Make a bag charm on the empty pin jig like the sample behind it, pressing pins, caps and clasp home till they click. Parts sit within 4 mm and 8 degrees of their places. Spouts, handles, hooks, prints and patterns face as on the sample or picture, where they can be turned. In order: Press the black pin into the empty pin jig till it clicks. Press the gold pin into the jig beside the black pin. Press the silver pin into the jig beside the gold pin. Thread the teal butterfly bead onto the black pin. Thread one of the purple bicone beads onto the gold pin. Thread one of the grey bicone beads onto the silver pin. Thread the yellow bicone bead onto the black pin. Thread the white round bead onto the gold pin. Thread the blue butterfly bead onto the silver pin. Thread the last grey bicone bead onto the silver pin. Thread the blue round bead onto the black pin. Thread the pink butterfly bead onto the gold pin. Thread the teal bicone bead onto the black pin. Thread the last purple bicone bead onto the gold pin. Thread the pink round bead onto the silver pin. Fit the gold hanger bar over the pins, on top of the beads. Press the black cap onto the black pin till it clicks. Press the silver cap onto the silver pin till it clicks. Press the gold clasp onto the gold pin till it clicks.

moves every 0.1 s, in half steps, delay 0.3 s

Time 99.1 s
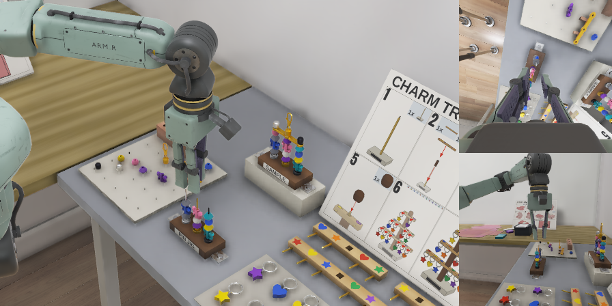C537 R487702503500600500551500586022e395643509

R445540582501490502500
R447538581501490502500e468522493
R451540576503490501500e473520492
R455542567503488501500e479524496
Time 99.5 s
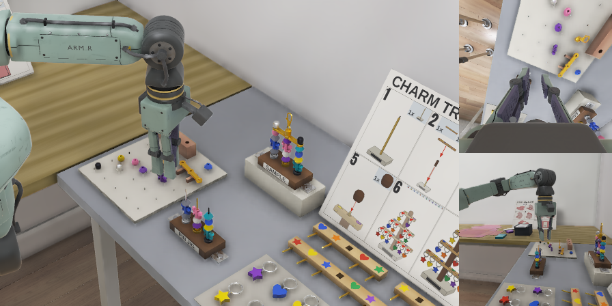C537 R474711522501600500543500590022e384650507

R473538543500490500500e488522500
R487528521500494500500e496512500
R497516506
hold
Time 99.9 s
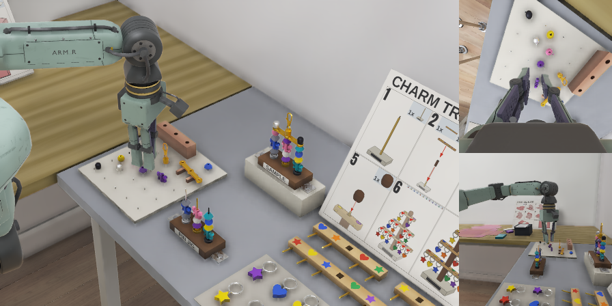C537 R464720537500600500535500594022e379655506

hold
R500500500
R500502500
R500512500
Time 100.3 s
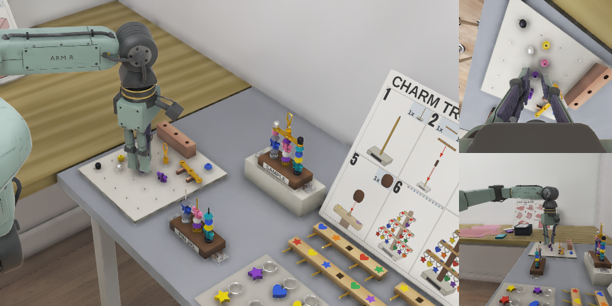C537 R463723539500600500534500594022e379656506

R500524500
R500524500
R500514500
R500506500
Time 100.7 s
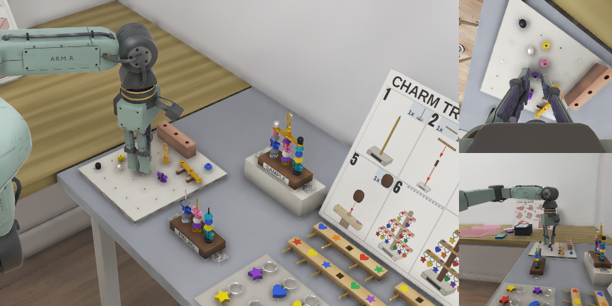C537 R463725539500600500534500594022e379657506

hold
hold
R500500500500500500489
hold
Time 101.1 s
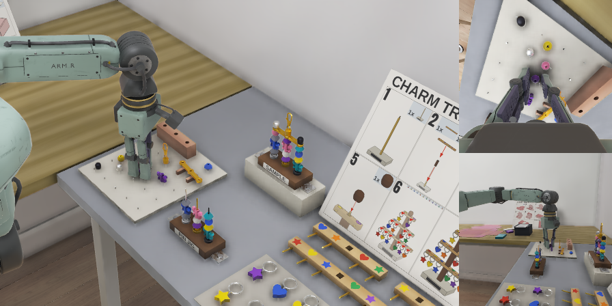C537 R463728539500600500534500594022e379658506

hold
hold
hold
hold
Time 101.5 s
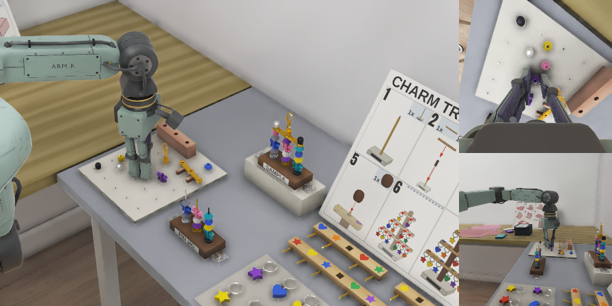C537 R463728539500600500534500594016e379658506

R502490499500502500495
R503474496500506500504
R513460479500514500500
R529450454500520500500e511466499
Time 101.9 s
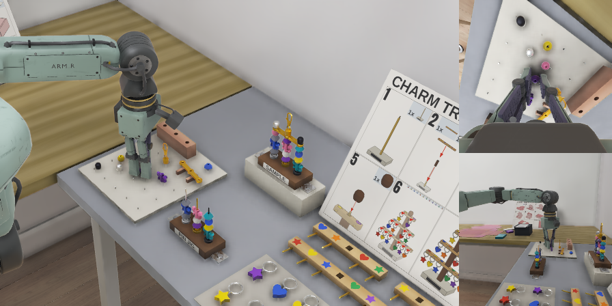C537 R463727539500600500534500594015e379658506

R543446434500522500500
R551450423500522500500
R553458419498522501500
R552460420498522501500e540474510
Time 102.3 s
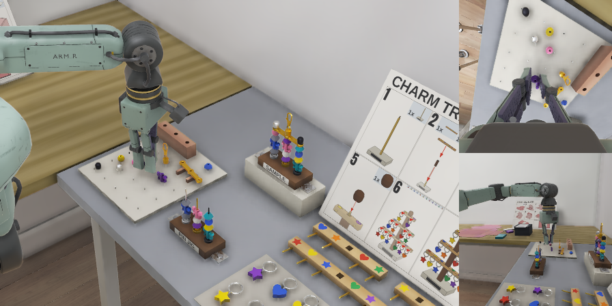C537 R469716530500600501547499588015e381652506

R552458418500522500500e546470508
R554458417499522498500e549474509
R552466420497522499500e553478509
R547480428498522501500
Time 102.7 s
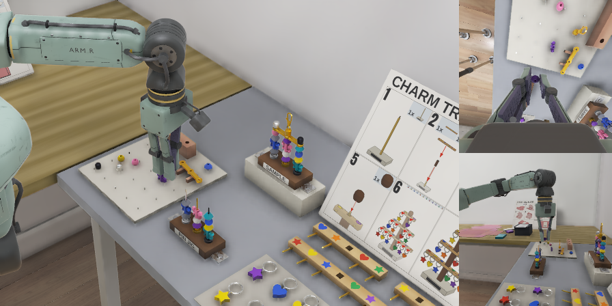C537 R480707512500600501561499579015e390646508

R537494443500520500500
R522514469499516498500
R508520489497510499500
hold
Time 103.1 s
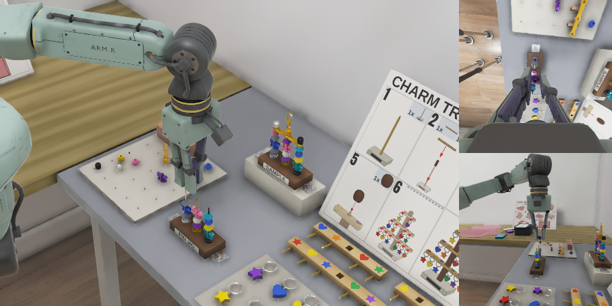C537 R490702496500600501573500568015e401642510

hold
hold
R501502502
R501506502
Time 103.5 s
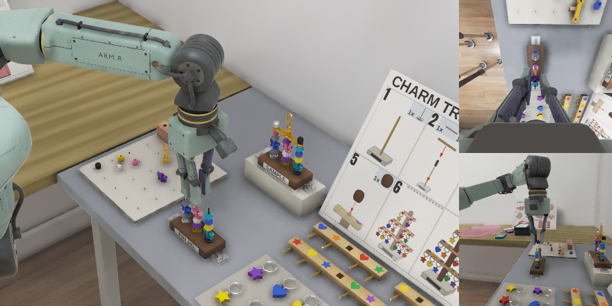C537 R491704495500600500576500565015e403644511

R500510500
R500514500
R500526500
R500534500
R500526500
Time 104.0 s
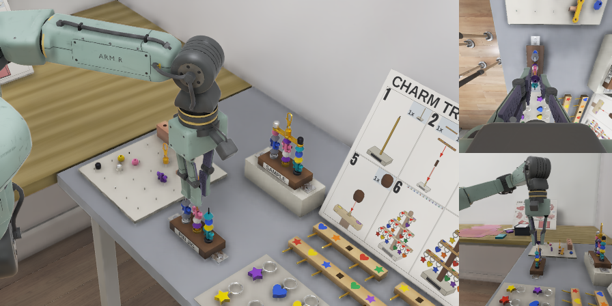C537 R491706495500600500576500565015e403645511

R500514500502500499510
R500506500502500499506
hold
hold
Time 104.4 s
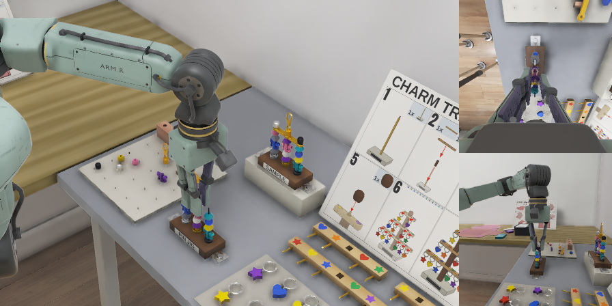C537 R491712495500600500576500565015e403648512

hold
hold
R500482500
R497466504
R487456519500490500500e484474488
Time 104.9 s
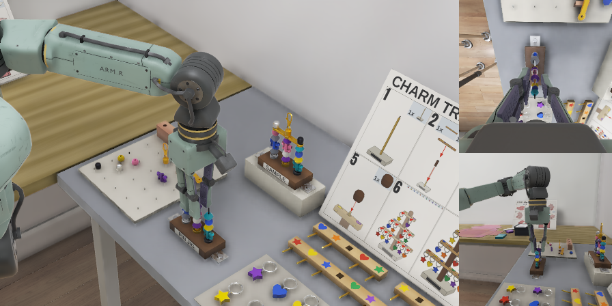C537 R491712495500600500576500565021e403648512

R477456536500476500500
R462480558500464500500
R452512573500456500500
R447532581498452501500
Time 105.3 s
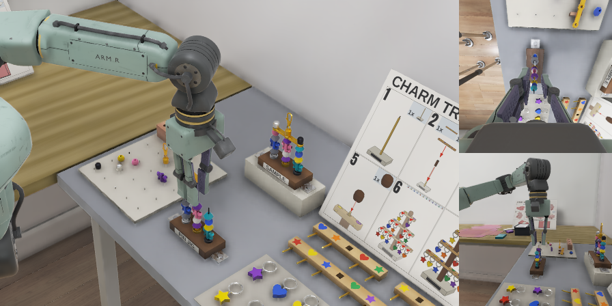C537 R489704499500600501570499571021e399644510

R447536578500454500500e454512487
R446538583500452500500e455510486
R447538581500452500500e464512488
R447540581501452502500e470518492
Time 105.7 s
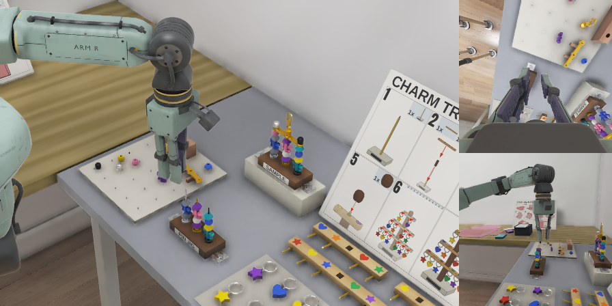C537 R478708516500600500542500591021e388646507

R448540580503452501500e474514491
R451536576503452501500
R455532567502454499500
R467524548500462500500
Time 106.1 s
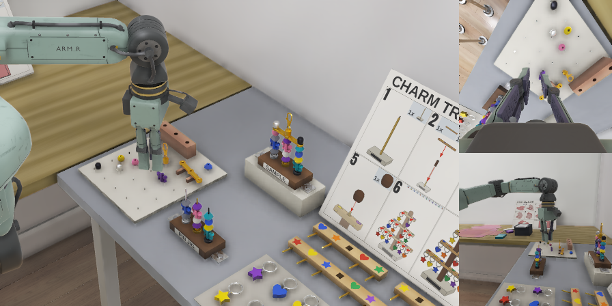C537 R466717534500600500506500600021e381650505

R480514530501474502500e503480496
R492506514503486501500e506468494
hold
hold
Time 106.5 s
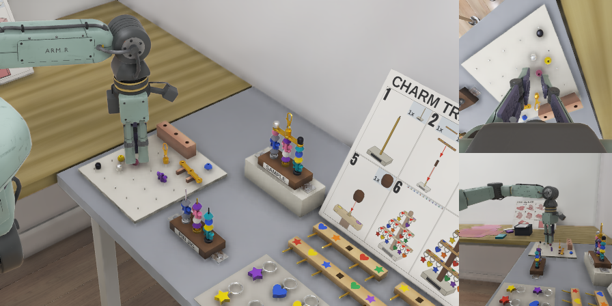C537 R458723545500600499477501597021e379650505

R502498499500500500500
R500500500
R501514502
R501526502e504502503
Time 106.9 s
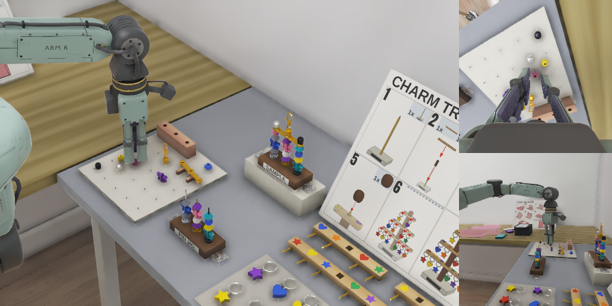C537 R458723545500600500475500597021e379648504

R502522499e505496502
R500512500500500500488e503498501
R500506500
hold
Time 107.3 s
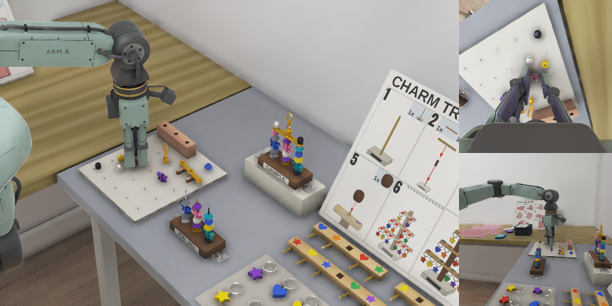C537 R458727546500600500475500597021e380649505

hold
hold
hold
R500498500500502500496
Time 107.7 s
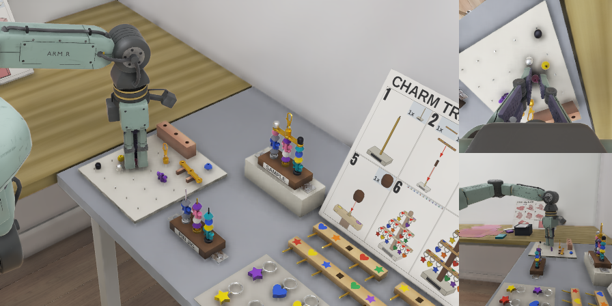C537 R458727546500600500475500597013e380649505

R501484497500512500504
R504470491500522500500
R519458469500534500500
R536452445500544500500e510474497
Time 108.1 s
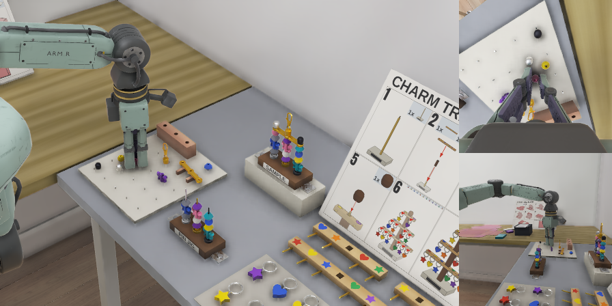C537 R458726545500600500479500598013e379649504

R546456431500548500500e515474498
R548462422498548501500e520480503
R549466420498548501500e524484505
R551466419498548501500e527486508
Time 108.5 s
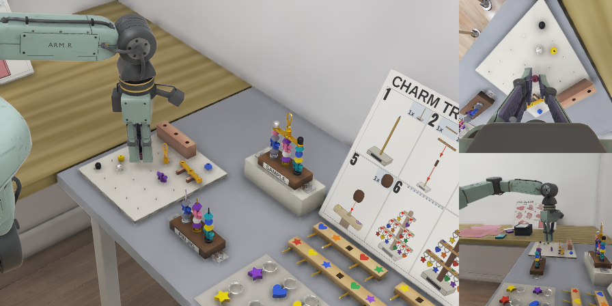C537 R465716535500600501509499600013e381644503

R552468418500548500500e533488509
R550470421499546498500e536494512
R546472426497546499500e538520522
R542476435498546501500e540530526
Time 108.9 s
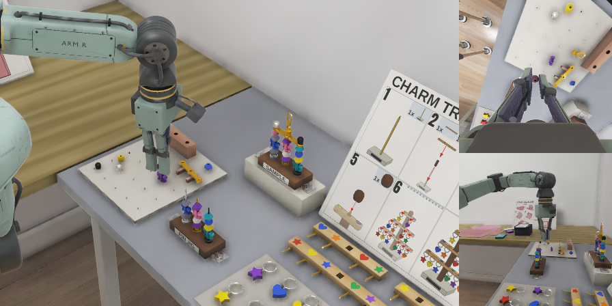C537 R476709517500600501545499589012e387640505

R531490453498538501500
R518500471500528500500
R509502488499516498500
R503500496
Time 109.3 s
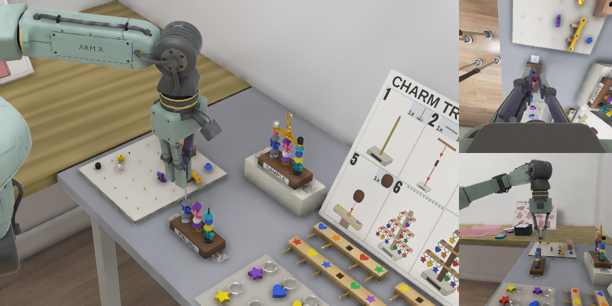C537 R485704503500600500572500570012e395644509

hold
hold
R500504500
R498508501
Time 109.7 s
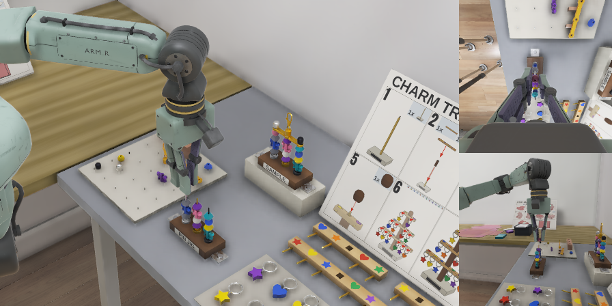C537 R486704501500600500576500565012e396645510

R498510501
R500514500
R500522500
R501530502
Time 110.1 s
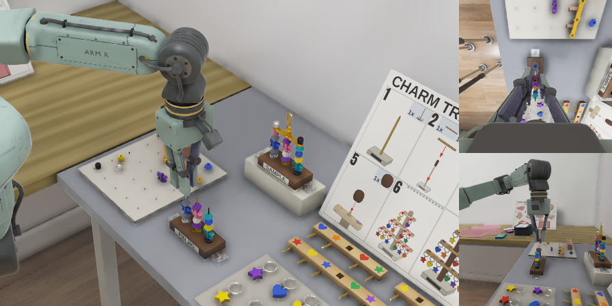C537 R486706501500600500576500565012e396645510

R501524502
R500512500500500500510
R500504500500500500506
R500502500
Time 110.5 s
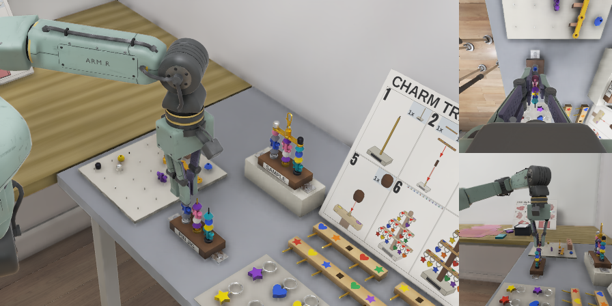C537 R486711501500600500576500565012e396648511

hold
hold
hold
R500496500
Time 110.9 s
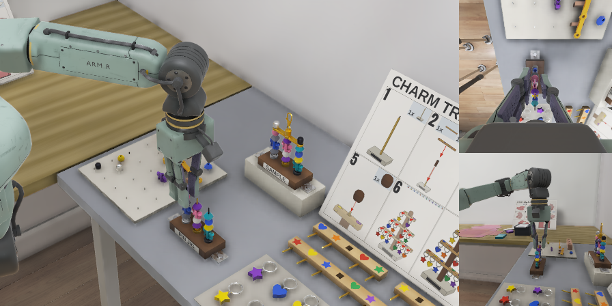C537 R486712501500600500576500565019e396648511

R500492500
R500486500
R500482500501502502500
R499476503501520502500
R501472506500540500500e503494498
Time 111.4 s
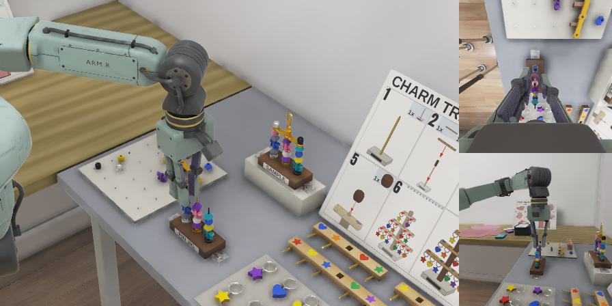C537 R486710501500600500576500565018e396648511

R501476511501562502500e501502502
R503482514503578501500e507512505
R506492519501584502500e509522508
R505500525502586503500e508526509
